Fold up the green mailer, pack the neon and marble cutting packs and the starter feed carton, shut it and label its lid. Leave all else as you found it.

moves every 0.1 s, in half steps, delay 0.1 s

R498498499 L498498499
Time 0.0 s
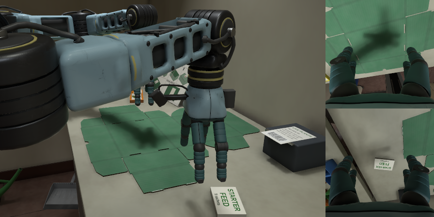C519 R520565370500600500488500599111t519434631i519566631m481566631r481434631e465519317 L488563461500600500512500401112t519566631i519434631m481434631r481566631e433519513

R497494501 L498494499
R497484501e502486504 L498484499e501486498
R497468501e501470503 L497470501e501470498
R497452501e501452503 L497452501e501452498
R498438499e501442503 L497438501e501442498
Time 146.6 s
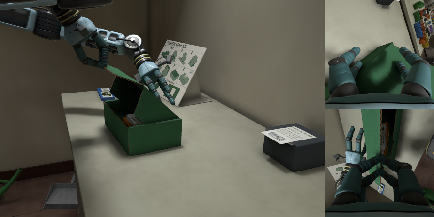C519 R458540460547585522423552463000t519497629i519505629m481505630r481495630e468490381 L504569470547562438482438424083t519549631i519450631m481449630r481549631e404518514

R495554497507500486500
R498560499508500481500 Lm500503501
R504566501509502480500t500504499i500494498m500490496
R509566504510500482500e499526516
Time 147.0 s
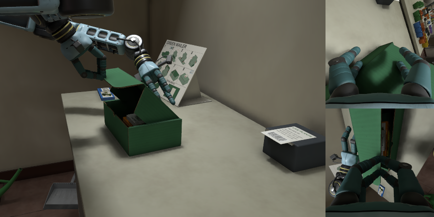C519 R457549460555580526428560465000t518497630i519505630m481505631r481496630e468494382 L504569471547562437482437424083t519549631i519450631m481450631r481550631e404518514

R519564508507500486500m500489496
R525558512507500490500r500507497
R533550515504500493500t500505498i500490496m500488495r500509496
R538542516t500506497i500488495m500487493r500511495
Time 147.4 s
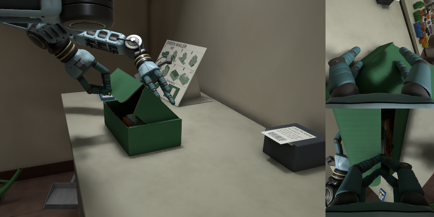C519 R461559461561574529433567469000t519496630i519507631m481506632r481494631e468498385 L504569471547562438483437424083t519549631i519450631m481450631r481550631e404518515

R533530515t500507496i500487493m500485492r500512494 Lm500503500
Rt500508496i500485493m500484492r500514494
R509506504t500509495i500484492m500483491r500515493
Rt500510495i500484492m500482490r500516492 Lr500499501
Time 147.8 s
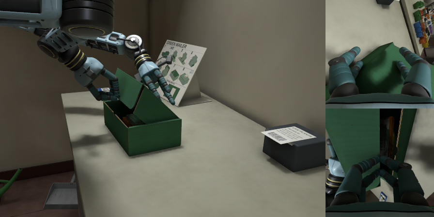C519 R465564464562573529434568469000t519496630i519507631m481505632r481495630e468501385 L504569471547562438483437424083t519549631i519450631m481451631r481550631e404518515

Rt500511495i500482491m500481489r500517491
Rt500512494i500481490m500480488r500518490 L497500498
Ri500480490m500478488r500519490 Lr500499500
Rt500513493i500479488m500477487r500520489
R498502499t500514493i500478488m500476486r500521488 Lm500501501
R498506499t500515492i500477487m500475485r500522487 L494500498503500495500
R497512498 L494500498506500487500
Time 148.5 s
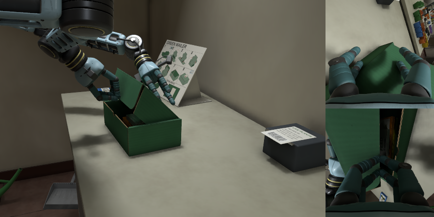C519 R466564464562573530434568469000t519496630i519506631m481505632r481495630e468501384 L504569471547562438483437424083t519549631i519450631m481451631r481550631e404518515

R494518498 L491500499510500478500e482500526
R494526498 L488502497514502469500m500501500e476502532
R494528498 L486502495518502464500r500498500
R494526498 L485504494519502462500
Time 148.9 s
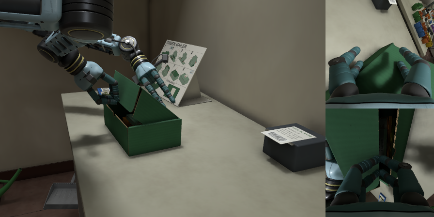C519 R465567463561573529434568469000t519496630i519506631m481505632r481495630e468502385 L504569471555559441475445421083t519549631i519450631m481452632r481551631e401518518

R494522498 L483506493519502462500m500499499
R495518497 L484506492518502464500r500496500
R495514497 L486508493516502470500r500495501
R497510498 L489506495514502476500
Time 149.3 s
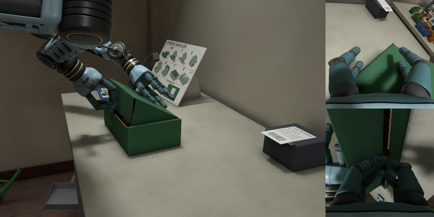C519 R464571463561573529434568469000t519496630i519506631m481505632r481495630e467504386 L502569470567552447465459416083t519549631i519450631m481451631r481552630e397518524

L491506496r500494501
hold
hold
Lr500494501
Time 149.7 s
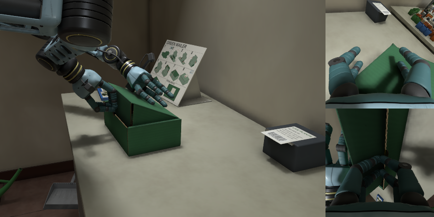C519 R464572463561573529434568469000t519496630i519506631m481505632r481495630e467505386 L502569470571548448462465415083t519549631i519450631m481451631r481551631e395518525

Lr500493501
hold
R497498498499502502500 L494506498505502496500
R490496493497502508500 L494508498507504490500r500493501
R485494483493504517500 L492508497510504485500
R481490470489506527500 L491508496512504482500r500492501
R488478451491514535500 L491508496513502477500
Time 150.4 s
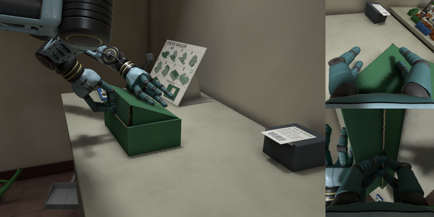C519 R462572462559576528431565468000t519496630i519506631m481505632r481495630e467505385 L501569470572546449460467414083t519549631i519450631m481451631r481551631e394519526

R503464432494522542500 L491504496514502476500
R521452415498530542500 L489504495515502474500e511472502
R537446407500532539500 L491504496515502474500e521458497
R548444404502528533500 L492506497515500474500
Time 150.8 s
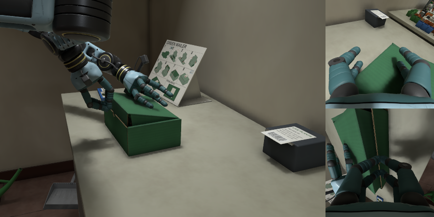C519 R462568452544588519416547474000t519496630i519506631m481505632r481495630e469502374 L500570469577540451456478413083t519549631i519450631m481451631r481550631e394517527

R559444407503524524500 L493506500514500476500
R565448411503518514500t500511494i500481489m500479488r500518490 L493506500512500479500
R569450416503516507500t500505497i500491495m500489494r500508496 L494508501508500484500r500494500
R564458427502512504500t500500499i500497498m500495497r500502498 L496512499
